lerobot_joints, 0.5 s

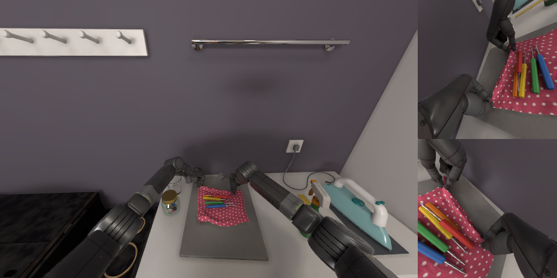R joints 62 18 -59 65 39 -67 32, 635 -102 247, -7 -1 -100, 98 16 -7, 0, tips 15 37 126, 17 52 126, 6 45 63, -10 43 56, -22 41 51. L joints 63 9 -40 39 67 -58 -44, 670 77 246, 6 -8 -99, -60 79 -10, 0, tips 15 -39 125, 16 -53 126, 6 -45 63, -10 -43 56, -22 -42 51. Torso joints 327. Base. Camera 96 4 821, 89 4 -45, 4 -100 0
{"right_j1.pos": 61.9, "right_j2.pos": 17.6, "right_j3.pos": -59.4, "right_j4.pos": 65.3, "right_j5.pos": 39.1, "right_j6.pos": -66.5, "right_j7.pos": 31.7, "right_grip.pos": 0, "right_thumb_x.pos": 14.6, "right_thumb_y.pos": 37.4, "right_thumb_z.pos": 125.7, "right_index_x.pos": 17.5, "right_index_y.pos": 52.0, "right_index_z.pos": 125.9, "right_middle_x.pos": 6.5, "right_middle_y.pos": 45.1, "right_middle_z.pos": 62.8, "right_ring_x.pos": -10.0, "right_ring_y.pos": 42.7, "right_ring_z.pos": 56.1, "right_little_x.pos": -21.7, "right_little_y.pos": 41.4, "right_little_z.pos": 51.2, "left_j1.pos": 63.0, "left_j2.pos": 8.5, "left_j3.pos": -40.5, "left_j4.pos": 38.6, "left_j5.pos": 67.0, "left_j6.pos": -57.8, "left_j7.pos": -44.3, "left_grip.pos": 0, "left_thumb_x.pos": 15.3, "left_thumb_y.pos": -39.4, "left_thumb_z.pos": 124.9, "left_index_x.pos": 16.3, "left_index_y.pos": -53.1, "left_index_z.pos": 126.0, "left_middle_x.pos": 6.5, "left_middle_y.pos": -44.8, "left_middle_z.pos": 63.0, "left_ring_x.pos": -10.0, "left_ring_y.pos": -42.9, "left_ring_z.pos": 56.0, "left_little_x.pos": -21.8, "left_little_y.pos": -41.5, "left_little_z.pos": 50.9, "t1.pos": 326.5, "forward.pos": 0.0, "left.pos": 0.0, "turn_left.pos": 0.0}

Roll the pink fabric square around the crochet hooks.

{"right_j1.pos": 61.9, "right_j2.pos": 17.6, "right_j3.pos": -59.4, "right_j4.pos": 65.3, "right_j5.pos": 39.1, "right_j6.pos": -66.5, "right_j7.pos": 31.7, "right_grip.pos": 22, "right_thumb_x.pos": 15.4, "right_thumb_y.pos": 22.5, "right_thumb_z.pos": 124.7, "right_index_x.pos": 15.0, "right_index_y.pos": 71.0, "right_index_z.pos": 125.5, "right_middle_x.pos": 6.5, "right_middle_y.pos": 43.6, "right_middle_z.pos": 73.4, "right_ring_x.pos": -10.0, "right_ring_y.pos": 40.3, "right_ring_z.pos": 65.6, "right_little_x.pos": -21.1, "right_little_y.pos": 39.3, "right_little_z.pos": 59.4, "left_j1.pos": 63.0, "left_j2.pos": 8.5, "left_j3.pos": -40.5, "left_j4.pos": 38.6, "left_j5.pos": 67.0, "left_j6.pos": -57.8, "left_j7.pos": -44.3, "left_grip.pos": 20, "left_thumb_x.pos": 15.3, "left_thumb_y.pos": -22.9, "left_thumb_z.pos": 124.2, "left_index_x.pos": 15.7, "left_index_y.pos": -70.4, "left_index_z.pos": 125.2, "left_middle_x.pos": 6.5, "left_middle_y.pos": -43.1, "left_middle_z.pos": 73.8, "left_ring_x.pos": -9.9, "left_ring_y.pos": -41.2, "left_ring_z.pos": 63.1, "left_little_x.pos": -21.4, "left_little_y.pos": -39.7, "left_little_z.pos": 58.3, "t1.pos": 326.5, "forward.pos": 0.1, "left.pos": 0.0, "turn_left.pos": 0.0}
